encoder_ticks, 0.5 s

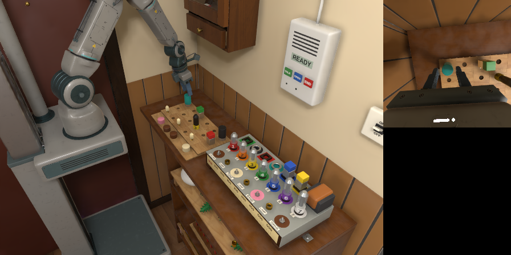R joints -15 35 0 116 -10 17 23, 541 116 88, 21 0 -98, 1 -100 0, 43. Torso joints 582. Base. Camera 39 -954 776, 34 71 -61, 88 -46 -5
1878,2446,2046,3372,1939,2243,2309,43,582,0,0,2048

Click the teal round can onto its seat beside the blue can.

1872,2483,2038,3372,1937,2206,2313,43,582,0,0,2048
